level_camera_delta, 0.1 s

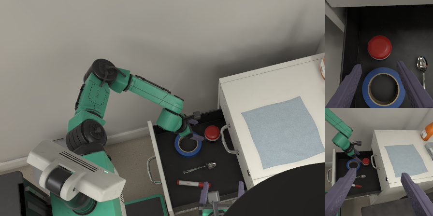R 55 1136 288, 12 64 76, 99 -13 -5, 80. L -9 1600 634, 46 87 16, 31 1 -95, 62. Camera 2185, -9 90 42, 100 9 0

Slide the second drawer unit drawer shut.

R500500500500500500500 L454477489499518504460
